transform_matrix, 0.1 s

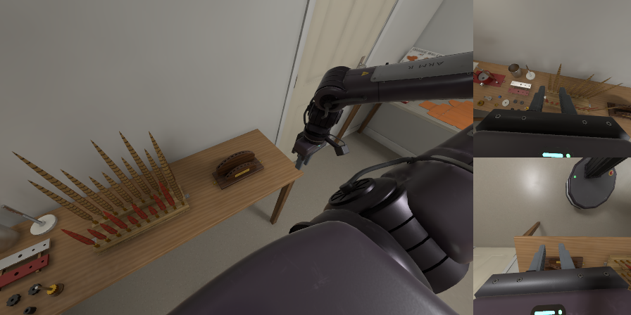R 291 -464 336, 0 0 -100, 0 100 0, 26. L 550 269 598, 71 0 -71, 0 -100 0, 28. Base. Head -37 48. Camera 117 -50 808, 53 -39 -75, -60 -80 0
right matrix: -1.000 0.002 -0.002 0.291 0.002 1.000 0.003 -0.464 0.002 0.003 -1.000 0.336; gripper: 0.026
left matrix: 0.707 0.003 0.707 0.550 -0.001 -1.000 0.005 0.269 0.707 -0.004 -0.707 0.598; gripper: 0.028
base: 0.000 0.000 0.000
head: -0.638 0.846

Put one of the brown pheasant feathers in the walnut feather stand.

left matrix: 0.707 0.003 0.707 0.550 -0.001 -1.000 0.005 0.268 0.707 -0.004 -0.707 0.598; gripper: 0.029
base: -0.020 -0.039 -0.057
